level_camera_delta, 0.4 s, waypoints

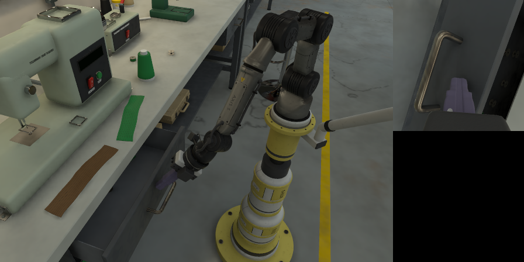R -91 672 531, -65 76 2, -76 -65 2, 0. Camera 771, 1 65 76, 100 -2 0

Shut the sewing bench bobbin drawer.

R428500525500501503501
